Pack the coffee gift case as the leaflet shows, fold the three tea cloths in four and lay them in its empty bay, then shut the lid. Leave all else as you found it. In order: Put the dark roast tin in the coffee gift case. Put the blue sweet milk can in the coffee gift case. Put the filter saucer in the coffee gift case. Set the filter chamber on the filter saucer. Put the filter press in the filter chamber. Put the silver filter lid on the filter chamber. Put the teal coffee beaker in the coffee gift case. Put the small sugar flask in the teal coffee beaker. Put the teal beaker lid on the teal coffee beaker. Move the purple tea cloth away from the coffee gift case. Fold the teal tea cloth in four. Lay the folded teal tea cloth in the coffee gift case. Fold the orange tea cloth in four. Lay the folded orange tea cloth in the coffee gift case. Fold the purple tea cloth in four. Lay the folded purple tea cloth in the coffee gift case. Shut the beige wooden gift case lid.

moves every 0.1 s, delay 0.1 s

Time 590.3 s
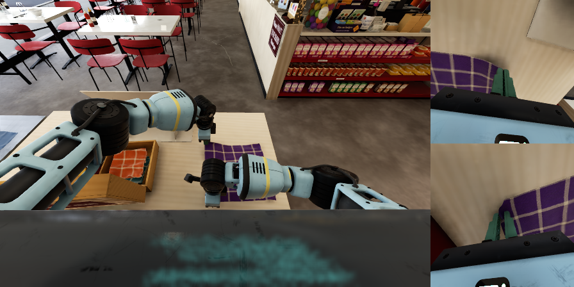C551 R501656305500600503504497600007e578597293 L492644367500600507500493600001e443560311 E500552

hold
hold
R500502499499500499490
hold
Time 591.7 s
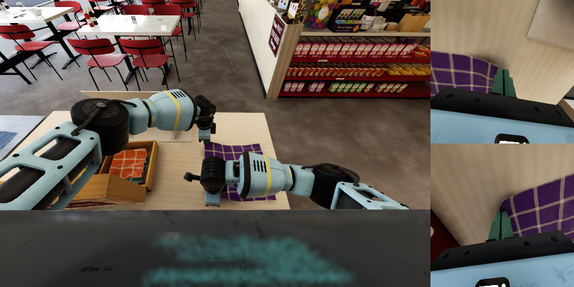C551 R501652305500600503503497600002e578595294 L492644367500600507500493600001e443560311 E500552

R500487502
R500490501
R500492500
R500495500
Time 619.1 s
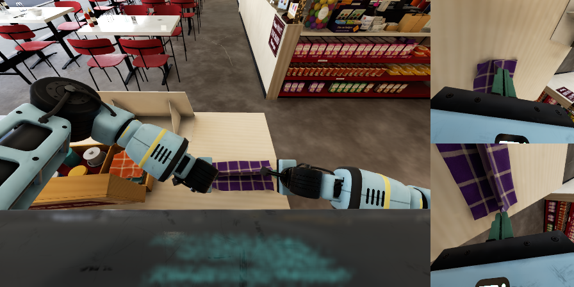C551 R562639327500583556500444583002e632578268 L494640325500588547501453588001e431548312 E500552

R499484512496500500500 L499484513497500500500e497483500
R500484514494500500500 L500484515496499500500
R500485516493500500500 L500485516495499500500
R500487517493500500500 L500487516494500500500
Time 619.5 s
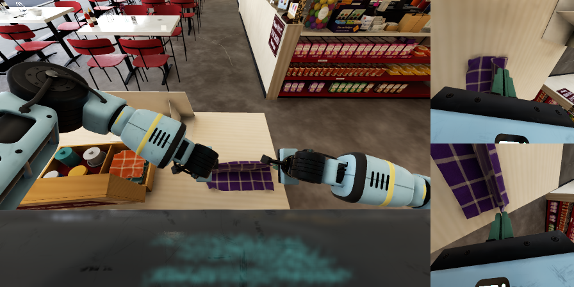C551 R562632332500586550500450586002e630575273 L494633331500591542500458591001e429541312 E500552

R500489517493500500500 L499489518494500500500
R500491519494500500500 L499491519495500500500
R500493520494500500500 L500493520495500500500
R500494518494500500500e492493515 L500495518495500500500
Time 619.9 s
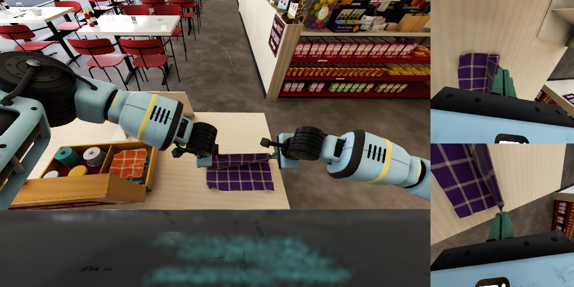C551 R561628341500591542500458591002e627573279 L494628339500594535500465594001e427538312 E500552

R500495516495500500500 L500495516496500500500
R500496513496500500500 L500496513497500501500
R500496510497500500500 L500496511497500500500
R500497508498500500500 L500498508498500500500
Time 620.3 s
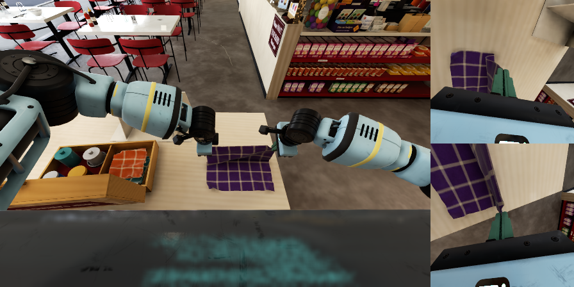C551 R561626347500594534500466594002e624570283 L494626346500596528500472596001e428538312 E500552

R500498506498500500500 L499499506499500500500
R500499503
hold
L500500500
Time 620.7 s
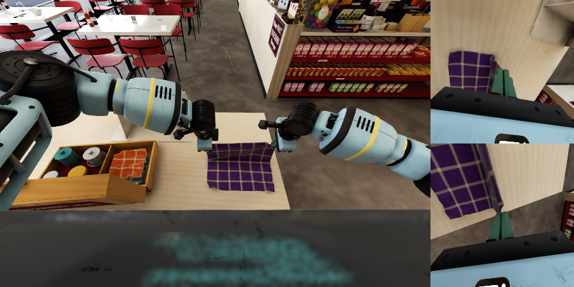C551 R561625349500595532500468595002e623570285 L494626347500596527500473596001e428538312 E500552

hold
hold
L500500500
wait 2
R500501498 L500500499
R500501495501500500500 L500501497
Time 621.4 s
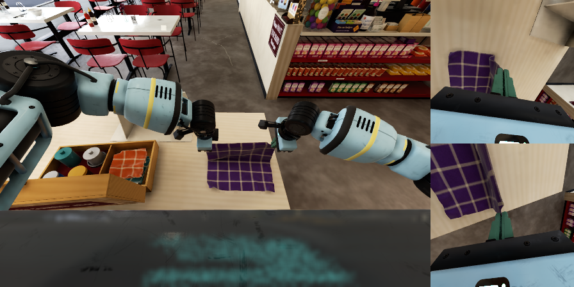C551 R561625349500595533500467595002e623570284 L494626347500596527500473596001e428538312 E500552

R500502492 L500502495
R500503489501500500500 L500503493501500500500
R500503487502500500500 L500503492502500500500
R501504485503500500500 L500504490502500500500e501497500
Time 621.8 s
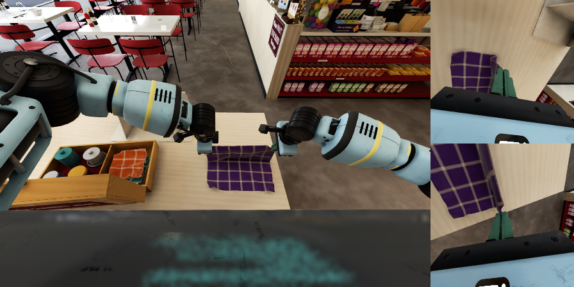C551 R561626344500594535500465594002e625571282 L494627345500596529500471596001e428539312 E500552

R501506483503500500500 L501506488503500500500
R501508482504500500500 L501508485504500500500
R500510483505500500500 L501509484505500500500
R500511483506500500500 L500511484505500500500
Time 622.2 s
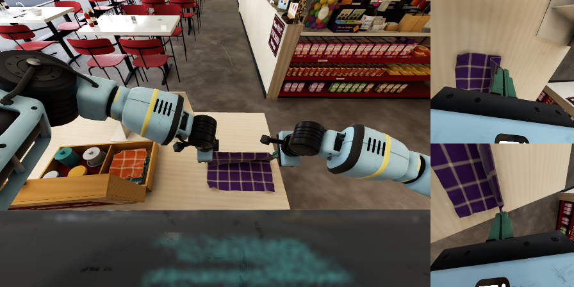C551 R562630336500591542500458591002e629573277 L494630338500594535500465594001e428539312 E500552

R501512484506500500500 L501512484505500500500
R501513485505500500500 L501513484506500500500
R501515485505500500500 L501514485506500500500
R500515486506500500500 L501515486505500500500
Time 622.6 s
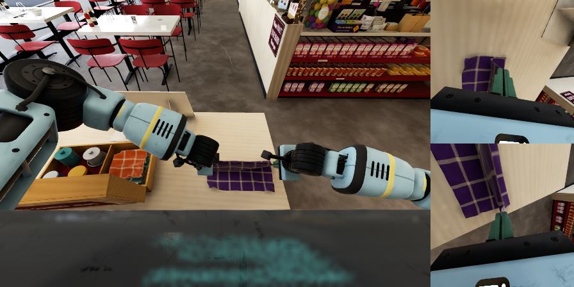C551 R562635330500588548500452588002e631575271 L494636332500591542500458591001e430543312 E500552

R500515487506500500500 L501515487505500500500
R501517488505500500500 L501516488506500500500
R501517489505500500500 L501517489506500500500e510514499
R500517490505500499500 L501518491505500500500
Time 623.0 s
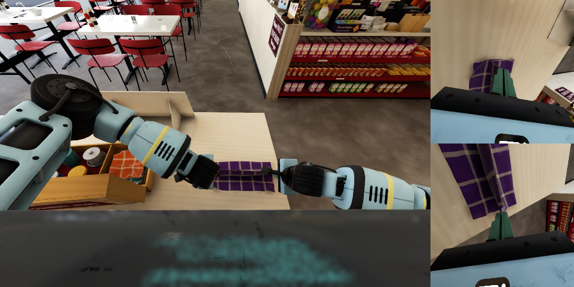C551 R562642324500583555500445583002e632579266 L495643326500587549501451587001e434550312 E500552

R500517493504500500500 L500517493504500500500
R500517495503500500500 L500517494
R501514496 L500513496502500500500
R500512496501500500500 L500511496
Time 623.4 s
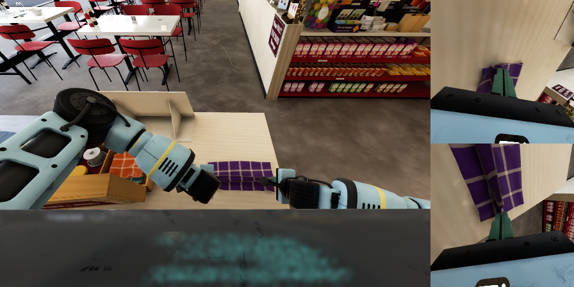C551 R562649322500581559500441581002e631583263 L495650324500585553500447585001e436556312 E500552

R500508498501500500500 L500509497501500500500
R500506498501500500500 L500506499501500500500
L500503500
R500501500
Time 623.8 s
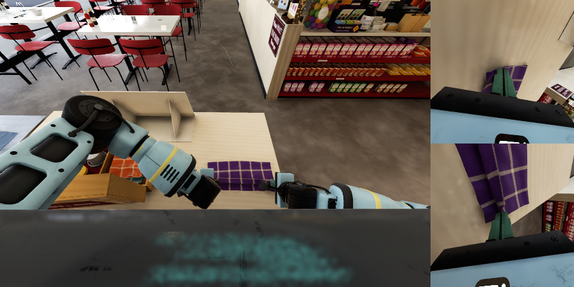C551 R562652321500580560500440580002e631584262 L495653323500584554500446584001e437559311 E500552

hold
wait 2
R500500500499500500500 L500500498499500500500
R500500499498500500500 L500500496
R500499498496500500500 L500499495498500500500
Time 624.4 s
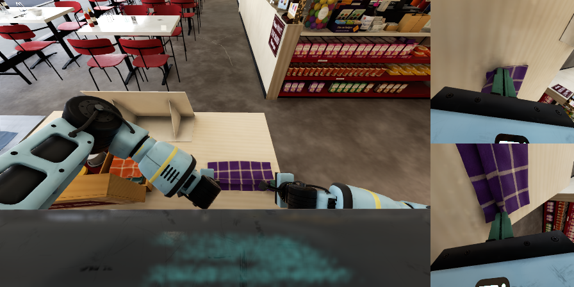C551 R562652321500581559500441581002e631584263 L495653322500585553500447585001e437559311 E500552

R500499497495500500500 L500499494496500500500
R500500498495500500500 L500500493496500500500
R500501498495501500500e500496506 L500500493497500500500
R500500498496500500500 L500500494497500500500
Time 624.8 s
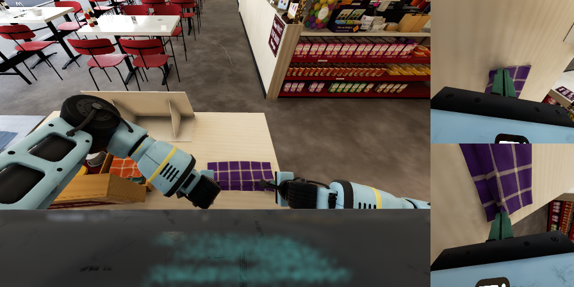C551 R562652320500585553501447585002e631583265 L495652319500587549500451587001e436559311 E500552

R500500498497500500500 L500500497
L500500498499500500500
hold
hold
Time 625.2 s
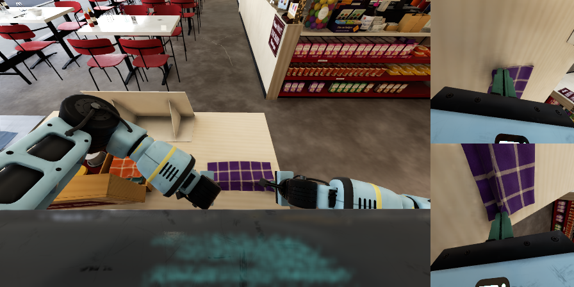C551 R562652319500586550501450586002e631582265 L495652318500588547500453588001e436558311 E500552

hold
hold
hold
R500500500500500500514 L500500500500500500514
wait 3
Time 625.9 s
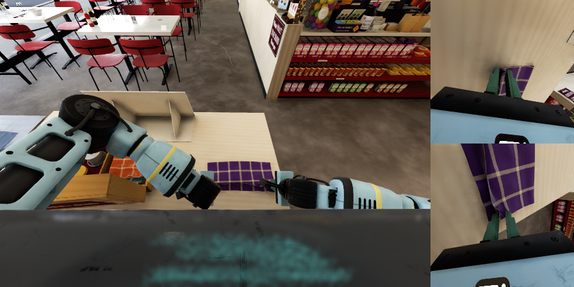C551 R562652319500586550501450586016e631582265 L495652318500588547500453588015e436558311 E500552

hold
hold
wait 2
R500499500500500500493 L500500500500500500494
hold
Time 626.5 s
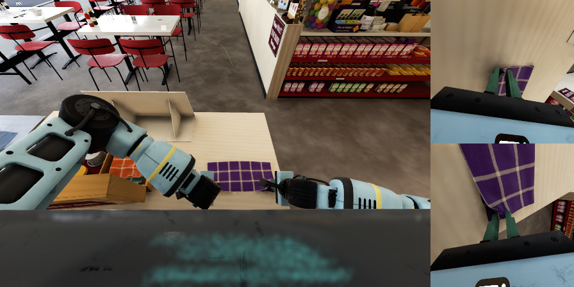C551 R562652319500586550501450586015e631582265 L495652318500588547500453588009e436558311 E500552

L500500500500500500497
hold
R500501500500500500495 L500500500500500500495
hold
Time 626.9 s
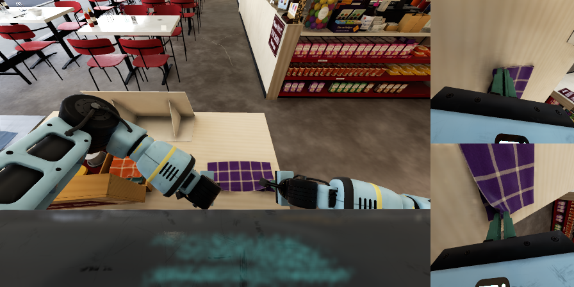C551 R562652319500586550501450586002e631582265 L495652318500588547500453588002e436558311 E500552

R500500500
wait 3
R500498501 L500498502
R500496502 L500495503
R500493504 L500493505
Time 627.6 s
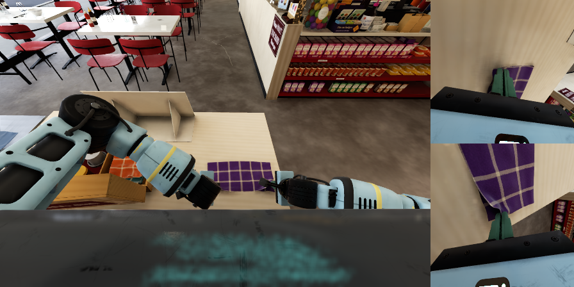C551 R562651319500586550501450586002e631582265 L495652319500588547500453588002e435558311 E500552

R501491505 L500491506e499490502
R501488506 L500489508e498487502
R500486507499500499500 L500487509
R500484509 L499484511
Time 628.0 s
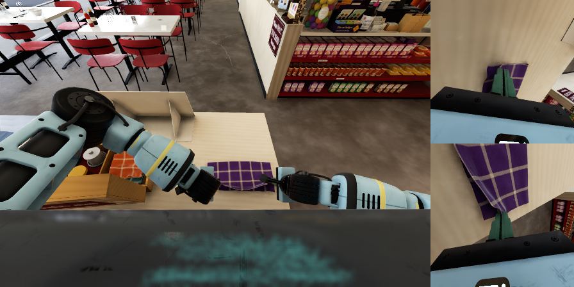C551 R562646322501587550500450587002e631580267 L495646322500588547500453588002e435553312 E500552

R500483511 L499483513499500499500
R501483515499499500500 L500484516
R500485517498499500500 L500485518498500500500
R500487518497500501500 L500487518
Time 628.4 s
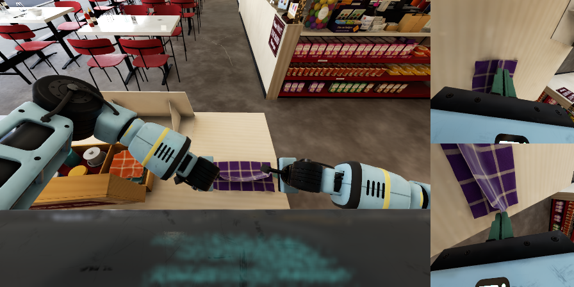C551 R563640328501587549500451587002e631577270 L495640328501589546500454589002e432547312 E500552

R500487518 L499487518498500500500
R500488519497500500500 L499488519497500500500
R500489519496500500500 L499489520496500500500e499487500
R500490521496500500500 L500491520496500500500
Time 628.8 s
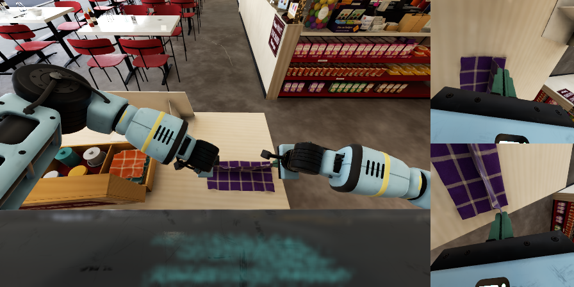C551 R562634336500589545500455589002e629574275 L495635336501591542500458591002e430542312 E500552

R500493521496500500500 L501492521496500500500
R500494521495500500500 L500494522495500500500
R500494522495500500500 L500495522495500500500
R499496522495500500500 L499496522495500500500
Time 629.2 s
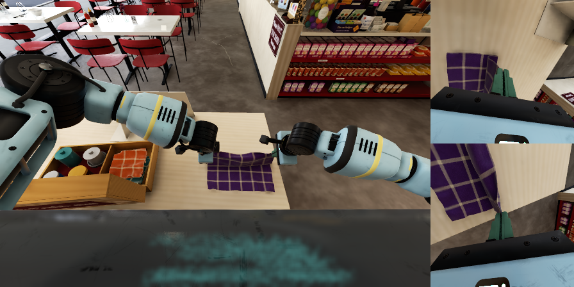C551 R563631346500593537500463593002e625573281 L495631347501594535500465594002e430540312 E500552

R500498522495500500500e488495515 L500498522496500500500
R500499520496500500500e489495514 L500500520497500500500
R500500517497500500500 L500500517497500500500
R500501514497500500500 L500501514497500500500
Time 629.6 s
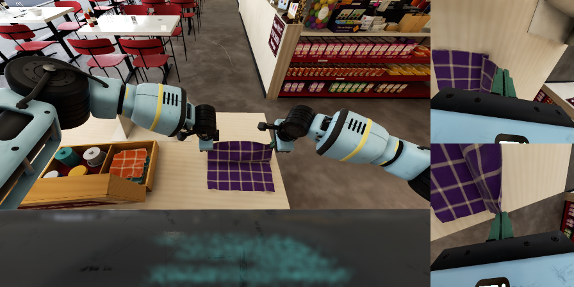C551 R562631355501595531500469595002e620571287 L495631355501596529500471596002e432542312 E500552

R500499512498500500500 L500499512498500500500
R500500509498500500500 L500500509498500500500
R501501506 L500501506
R500500503 L500501503
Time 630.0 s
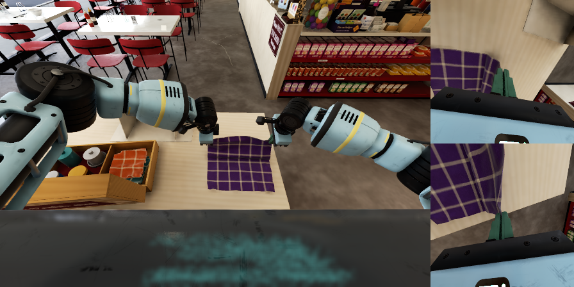C551 R563631359501596529500471596002e617571289 L495631359501596527500473596002e434543313 E500552

hold
hold
hold
hold
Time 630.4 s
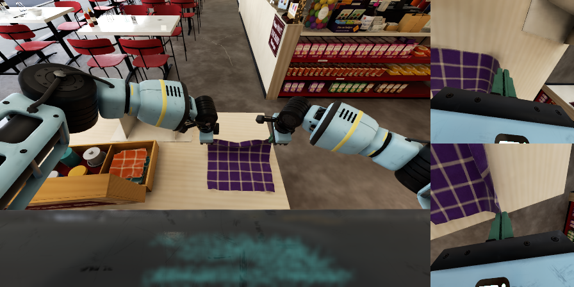C551 R563631359501596529500471596002e617571290 L495631360501596527500473596002e434544313 E500552

hold
hold
hold
hold
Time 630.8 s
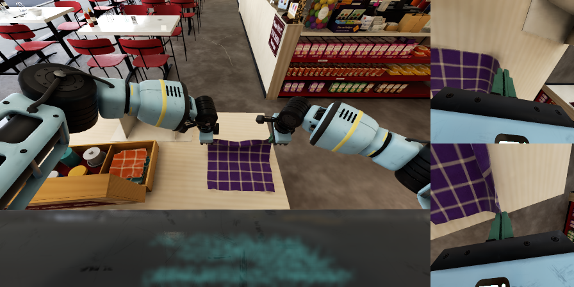C551 R563631359501596529500471596002e617571290 L495631360501596527500473596002e434544313 E500552

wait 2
R500500498 L500500498
R500501495 L499500497
R500501492 L499500495500500501500
R501500490501500500500 L499500492501500501500
R501500488 L499501490
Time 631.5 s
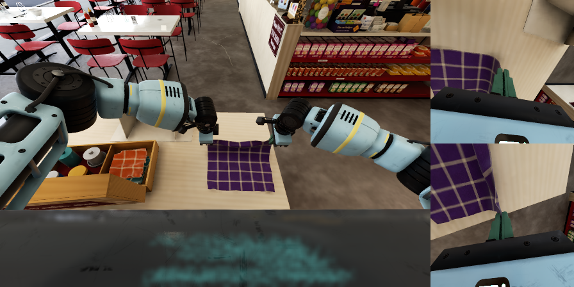C551 R563631357501596529500471596002e619571288 L495631358500596527500473596002e433543312 E500552

R501501486502500501500 L499501489501500500500
R500502483502499501500 L500502487502500500500
R501503482502500500500 L500502484503500500500
R501504482503500500500 L499503483503500500500
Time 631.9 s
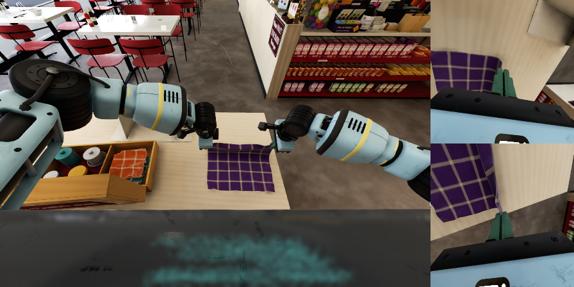C551 R563631350500595532500468595002e623572283 L494632352500595530501470595002e431541312 E500552

R500505482504500500500 L499505483503500500500e499496500
R499506482504500500500 L500506482503500500500
R499507483504500500500 L501507483504500500500
R500508484504500500500 L500508484504500500500
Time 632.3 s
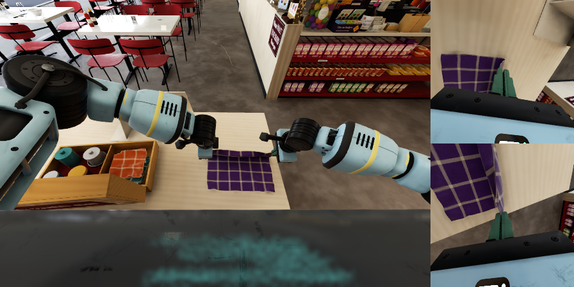C551 R563634342500593537500463593002e627573278 L494634345500594535501465594002e431541312 E500552

R500510485503500500500 L500510484503500500500
R500510485503500500500 L500511484503500500500
R500511484504500500500 L500511484503500500500
R500511485504500499500 L500510485503500500500
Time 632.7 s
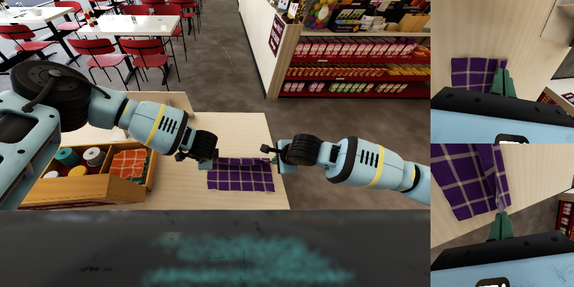C551 R563638335499591542500458591002e629576273 L494638338500592540500460592002e431544312 E500552

R500511485503500499500 L500511485503500500500
R500512486503500500500 L500512486503500500500
R500513487 L500513486502500500500
R500513486502500500500 L500513486502500500500e506509500
